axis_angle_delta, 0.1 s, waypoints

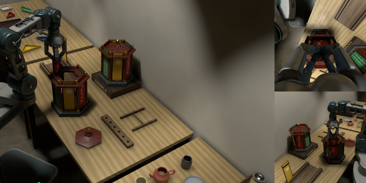R 330 -201 322, -1 0 -100, 71 -71 -1, 5, tips 0 -11 156, 11 0 157, 0 13 156, -14 0 156. Base. Camera -892 -1194 1269, 74 29 -60, 42 -90 8

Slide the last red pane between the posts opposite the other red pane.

position: -0.1 0.2 -3.8; rotation: -0.72 -0.69 0.02 2.2; gripper: 0.0; thumb: -0.1 2.0 -1.2; index: -3.2 0.1 -2.5; middle: -0.2 -3.3 -2.5; ring: 3.3 0.1 -2.4
base: 0.1 0.0 0.0
